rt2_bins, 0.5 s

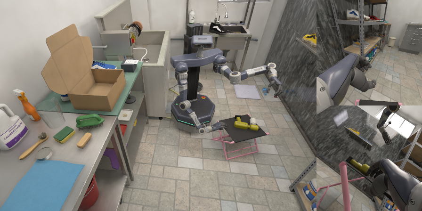R 479 93 293, 19 85 -50, 4 50 87, 32, tips 15 23 124, 21 70 125, 4 71 125, -13 72 121, -27 73 109. L 621 352 742, 33 -60 -73, -94 -28 -20, 41, tips 15 -19 124, 21 -75 125, 4 -75 125, -12 -75 122, -27 -77 109. Base. Camera 1450 -845 1616, -74 21 -64, 31 95 -5

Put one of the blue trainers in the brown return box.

0 158 64 160 135 160 115 40 128 108 128 128 147 128 128 147 128 128 145 128 128 146 125 128 128 128 128 128 128 146 128 128 128 128 128 128 128 128 128 128 128 128 128 128 128 128 128 128
